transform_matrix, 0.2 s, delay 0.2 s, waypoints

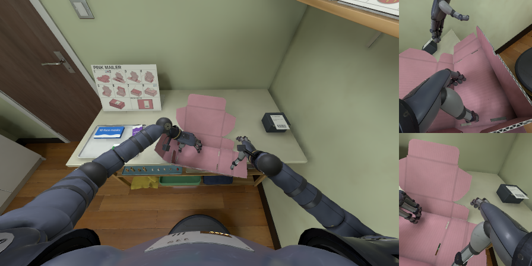R 448 -168 876, 17 44 -88, 94 -33 2, 96, tips 15 -35 108, 21 128 108, 4 129 109, -12 129 105, -31 124 85. L 504 54 807, 0 1 -100, -1 100 1, 88, tips 15 5 124, 21 -98 126, 4 -98 125, -12 -99 121, -28 -98 106. Base. Head 0 52. Camera 125 0 1450, 62 0 -79, 0 -100 0
right matrix: 0.288 0.942 0.172 0.448 0.835 -0.335 0.436 -0.168 0.469 0.017 -0.883 0.876; gripper: 0.096; thumb: 0.015 -0.035 0.108; index: 0.021 0.128 0.108; middle: 0.004 0.129 0.109; ring: -0.012 0.129 0.105; little: -0.031 0.124 0.085
left matrix: -1.000 -0.006 0.000 0.504 -0.006 1.000 0.009 0.054 0.000 0.009 -1.000 0.807; gripper: 0.088; thumb: 0.015 0.005 0.124; index: 0.021 -0.098 0.126; middle: 0.004 -0.098 0.125; ring: -0.012 -0.099 0.121; little: -0.028 -0.098 0.106
base: 0.000 0.000 0.000
head: -0.001 0.907

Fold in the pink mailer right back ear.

right matrix: 0.371 0.899 0.233 0.414 0.796 -0.436 0.419 -0.166 0.478 0.030 -0.878 0.853; thumb: 0.015 -0.035 0.107; index: 0.021 0.129 0.108; ring: -0.012 0.130 0.105
left matrix: -0.987 0.159 0.000 0.503 0.159 0.987 0.007 0.039 0.001 0.007 -1.000 0.799; thumb: 0.016 0.004 0.124; index: 0.021 -0.098 0.125; middle: 0.004 -0.099 0.125; little: -0.028 -0.099 0.105
head: -0.003 0.907
